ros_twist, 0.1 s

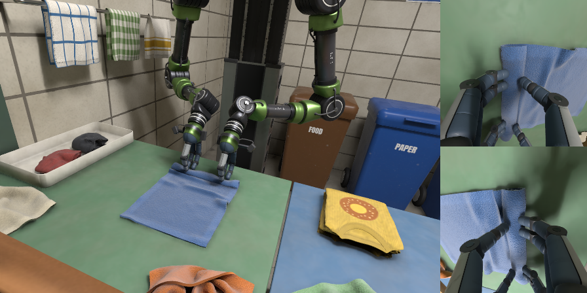R 334 -78 833, 24 0 -97, -97 0 -24, 15, tips 0 -17 146, 12 16 147, -12 16 147. L 333 53 831, 24 0 -97, 97 -1 24, 16, tips 0 17 145, 12 -16 147, -12 -16 147. Base. Camera 1011 264 1273, -86 -29 -43, -36 93 8

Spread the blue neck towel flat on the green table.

right_twist: {linear: {x: 0.000, y: 0.000, z: 0.000}, angular: {x: 0.02, y: 0.17, z: 0.00}}
right_gripper: {position: 0.022}
right_thumb: {thumb_x: 0.000, thumb_y: 0.000, thumb_z: 0.000}
right_index: {index_x: 0.000, index_y: 0.000, index_z: 0.000}
right_middle: {middle_x: 0.000, middle_y: 0.000, middle_z: 0.000}
left_twist: {linear: {x: 0.000, y: 0.000, z: 0.000}, angular: {x: 0.03, y: 0.26, z: 0.00}}
left_gripper: {position: 0.022}
left_thumb: {thumb_x: 0.000, thumb_y: 0.000, thumb_z: 0.000}
left_index: {index_x: 0.000, index_y: 0.000, index_z: 0.000}
left_middle: {middle_x: 0.000, middle_y: 0.000, middle_z: 0.000}
cmd_vel: {linear: {x: 0.000, y: 0.000}, angular: {z: 0.00}}
